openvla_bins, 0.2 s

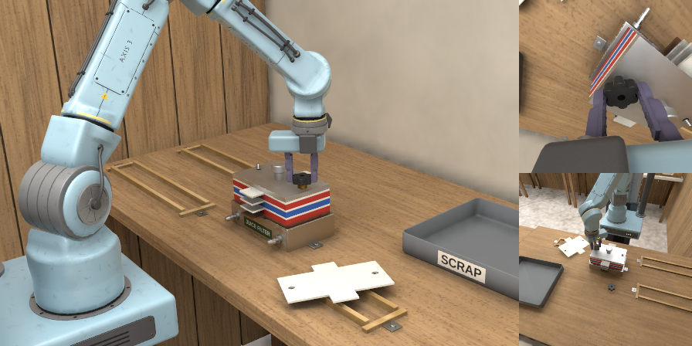R 100 5 1396, 5 94 35, -98 -1 17, 35. Base. Camera 634, -5 -94 -35

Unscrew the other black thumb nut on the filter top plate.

127 126 134 125 46 98 0 128 128 128
